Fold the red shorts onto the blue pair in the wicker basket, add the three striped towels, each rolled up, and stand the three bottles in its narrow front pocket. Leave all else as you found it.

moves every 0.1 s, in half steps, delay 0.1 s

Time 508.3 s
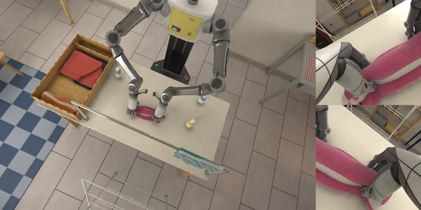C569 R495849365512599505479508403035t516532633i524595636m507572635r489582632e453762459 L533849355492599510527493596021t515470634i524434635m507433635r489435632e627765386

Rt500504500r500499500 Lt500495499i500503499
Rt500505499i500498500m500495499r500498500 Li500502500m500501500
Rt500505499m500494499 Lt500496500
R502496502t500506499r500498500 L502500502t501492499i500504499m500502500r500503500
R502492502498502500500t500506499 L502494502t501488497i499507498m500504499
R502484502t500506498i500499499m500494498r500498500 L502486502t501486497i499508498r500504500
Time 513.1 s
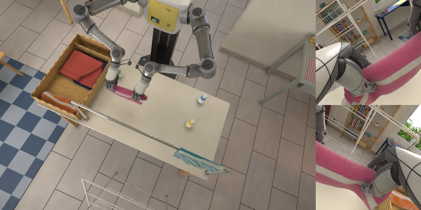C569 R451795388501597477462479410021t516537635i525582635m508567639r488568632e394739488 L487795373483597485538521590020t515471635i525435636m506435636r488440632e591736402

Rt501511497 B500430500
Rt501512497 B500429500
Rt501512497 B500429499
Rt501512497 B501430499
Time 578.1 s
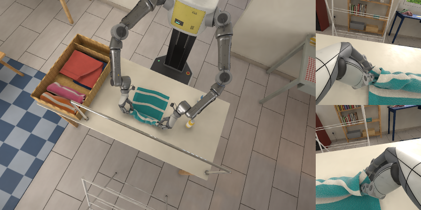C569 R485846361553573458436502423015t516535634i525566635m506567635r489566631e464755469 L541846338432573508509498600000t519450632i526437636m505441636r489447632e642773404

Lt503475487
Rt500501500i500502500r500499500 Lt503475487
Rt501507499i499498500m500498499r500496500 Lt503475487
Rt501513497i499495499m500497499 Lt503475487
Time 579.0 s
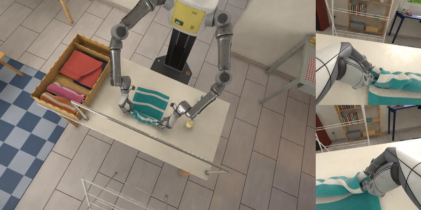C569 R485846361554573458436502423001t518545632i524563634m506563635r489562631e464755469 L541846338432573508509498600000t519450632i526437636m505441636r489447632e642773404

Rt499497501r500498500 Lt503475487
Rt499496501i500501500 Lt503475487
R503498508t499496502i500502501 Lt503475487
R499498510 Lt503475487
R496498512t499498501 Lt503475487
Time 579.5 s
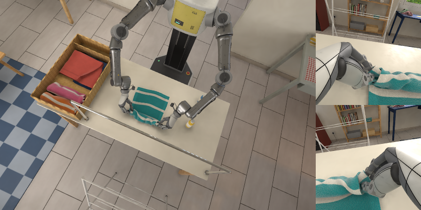C569 R484846361554573458436502423007t517540634i524565635m506563635r489560631e464755468 L541846338432573508509498600000t519450632i526437636m505441636r489447632e642773404

R492496513r500499500 Lt503475487
R490494515 Lt503475487
R490492513 Lt503475487
R490494513 Lt503475487
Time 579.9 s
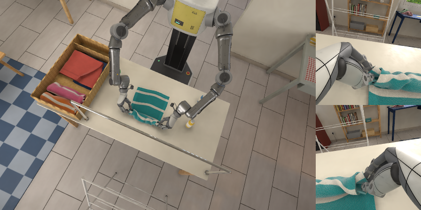C569 R482846363554573458436502423008t517540634i524565635m506563635r489559631e463753468 L541846338432573508509498600000t519450632i526437636m505441636r489447632e642773404

R490492513 Lt503475487
R488490514 Lt503475487
R488488514t499496500i500501500m500503500r500507500 Lt503475487
R488488514 Lt503475487
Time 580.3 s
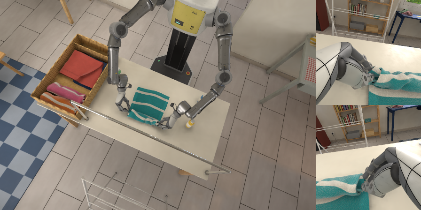C569 R478844364553573458436502423009t517539634i524565635m506563635r489560631e462749469 L541846338432573508509498600000t519450632i526437636m505441636r489447632e642773404

R488486512r500506500 Lt503475487
R490484513 Lt503475487
R494480511 Lt503475487
R496478512 Lt503475487
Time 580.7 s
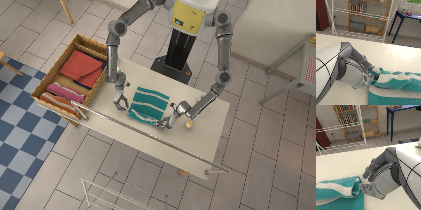C569 R475841366553573458436502423014t516536634i524566635m506566635r489566631e461745469 L541846338432573508509498600000t519450632i526437636m505441636r489447632e642773404

R499472510 Lt503475487
R499466510 Lt503475487
R500462512 Lt503475487
R502460512 Lt503475487
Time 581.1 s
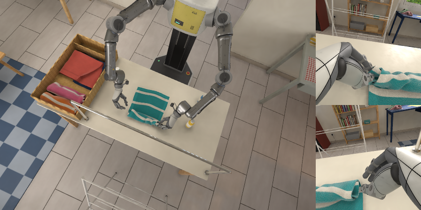C569 R474834367553573458436502423014t516536634i524566635m506566635r489566631e458740471 L541846338432573508509498600000t519450632i526437636m505441636r489447632e642773404

R505466511 Lt503475487
R505476509 Lt503475487
R505486507 Lt503475487
Lt503475487
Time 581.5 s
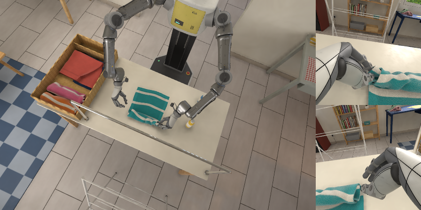C569 R474829368553573458436502423014t516536634i524566635m506566635r489566631e456735473 L541846338432573508509498600000t519450632i526437636m505441636r489447632e642773404

Lt503475487
Lt503475487
Lt503475487
Lt503475487
R505500507 Lt503475487
R507500509 Lt503475487
Lt503475487
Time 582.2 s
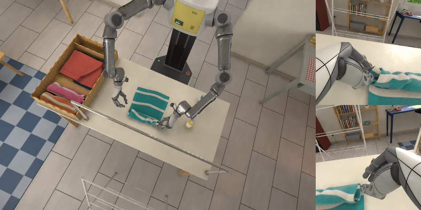C569 R474829368553573458436502423014t516536634i524566635m506566635r489566631e456736474 L541846338432573508509498600000t519450632i526437636m505441636r489447632e642773404

Lt503475487
Lt503475487
Lt503475487
Lt502480490i496519492m500508495r500498500
R503498505 Lt500495497i498509496m501502497r500493500
Lt498510501i499500498m501495499r500489500
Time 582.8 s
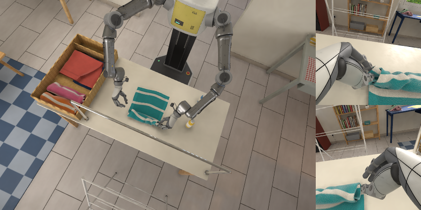C569 R474829368554573458436503423014t516536634i524566635m506566635r489566631e456736474 L541846338432573508509498600000t519451632i525436637m505440636r489446631e642773404

Lt498514502i500498499m501494499r500489500
Lt497515502m500494500
Lt498511502i500498500
Lt499508501m500500501
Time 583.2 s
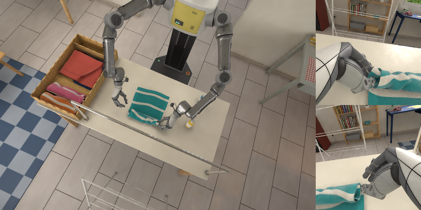C569 R474829368554573458436502423014t516536634i524566635m506566635r489566631e456736474 L541846338432573508509498600014t516464634i525435635m506434635r489434631e642773404

Lt499505501
Lt500499500m500499500r500502500
Lt501491498i500503499m500500499r500505500
Lt501486497i500505499m500502499
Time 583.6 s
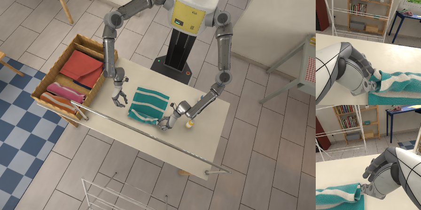C569 R474829368554573458436502423014t516536634i524566635m506566635r489566631e456736474 L541846338432573508509498600018t516468634i525434635m506434635r489434631e642773404

Lt501487497i499505499m500503499
Lt500492498
Lt500497499r500501500
Lt499500500i500501500r500502500
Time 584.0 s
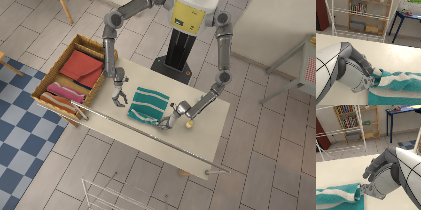C569 R474829368554573458436502423014t516536634i524566635m506566635r489566631e456736474 L541846338432573508509498600004t517458632i524438635m506436634r489440631e642773404

Lt499502500i501500500
Lt499503501i501499500m500499500
L503494505t499503501
L508494503t499503501i500499501m500499501
L512492504
L514488502t499502501
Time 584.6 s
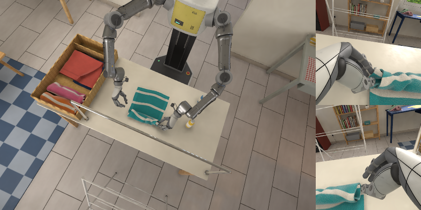C569 R474829368554573458436502423014t516536634i524566635m506566635r489566631e456736474 L542846338432573508509498600009t517461633i525437635m506435635r489440631e644773404

L514486502
L514486502r500501500
L514484502t500501500i500499500m500501500r500498500
L514480502t500502500i500498500m500499500r500493500
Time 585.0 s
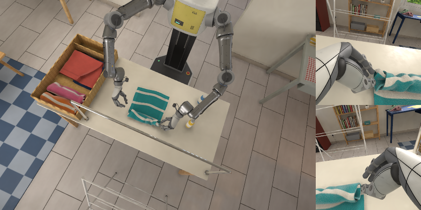C569 R474829368554573458436502423014t516536634i524566635m506566635r489566631e456736474 L545843336432573508509498600011t516463634i525437635m506435635r489440631e647771404

L510480501m500499500
L506486503
Li500499500r500499500
hold
